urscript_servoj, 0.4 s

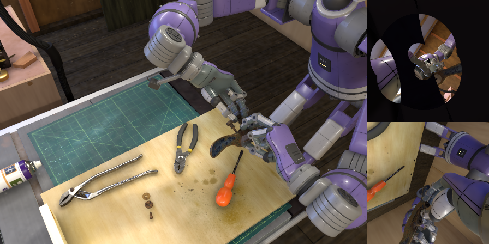R joints 122 13 -76 61 -41 93 3, 513 107 1065, -4 94 -35, -86 -21 -46, 21, tips 15 29 124, 24 65 125, 6 65 125, -10 40 66. L joints 72 25 7 84 116 -96 -73, 523 163 1053, 23 -82 -52, 29 56 -77, 24, tips 15 -30 123, 24 -67 125, 5 -71 125, -10 -43 55. Torso joints 357. Camera 892 459 1618, -37 -55 -75, -84 55 1
servoj([2.1351, 0.2284, -1.3203, 1.0575, -0.7081, 1.6179, 0.0492]) # right
rq_move(199) # right
set_thumb([0.015, 0.029, 0.124]) # right
set_index([0.024, 0.065, 0.125]) # right
set_middle([0.006, 0.065, 0.125]) # right
set_ring([-0.010, 0.040, 0.066]) # right
servoj([1.2580, 0.4365, 0.1205, 1.4694, 2.0332, -1.6831, -1.2719]) # left
rq_move(192) # left
set_thumb([0.015, -0.030, 0.123]) # left
set_index([0.024, -0.067, 0.125]) # left
set_middle([0.005, -0.071, 0.125]) # left
set_ring([-0.010, -0.043, 0.055]) # left
set_torso([0.357])

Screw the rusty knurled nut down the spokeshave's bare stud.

servoj([2.2208, 0.3850, -1.3644, 1.5184, -1.1568, 1.3331, -0.3458]) # right
servoj([1.2648, 0.4382, 0.1154, 1.4569, 2.0333, -1.6935, -1.2809]) # left
rq_move(231) # left
set_thumb([0.018, -0.053, 0.115]) # left
set_index([0.023, -0.059, 0.124]) # left
set_middle([0.005, -0.055, 0.117]) # left
set_ring([-0.010, -0.042, 0.056]) # left
set_torso([0.359])
